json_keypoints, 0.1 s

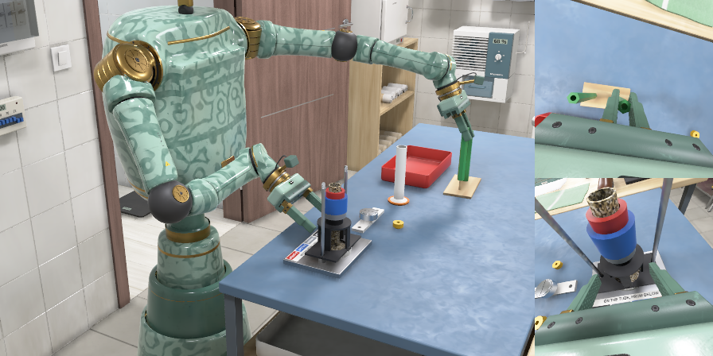R 430 -43 87, 83 0 -56, 2 -100 2, 85. L 634 485 176, 48 0 -88, 0 -100 1, 17. Base. Camera 1056 -1315 753, -48 80 -37, 86 51 -2
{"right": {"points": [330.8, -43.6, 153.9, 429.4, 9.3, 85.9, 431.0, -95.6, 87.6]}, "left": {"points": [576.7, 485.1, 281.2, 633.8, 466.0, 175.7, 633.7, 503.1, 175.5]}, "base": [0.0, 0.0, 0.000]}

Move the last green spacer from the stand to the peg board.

{"right": {"points": [341.8, -43.8, 146.8, 440.7, 8.8, 78.9, 441.4, -96.2, 79.7]}, "left": {"points": [576.7, 485.1, 281.4, 633.7, 474.5, 175.9, 633.7, 494.6, 175.8]}, "base": [0.1, 0.0, 0.000]}
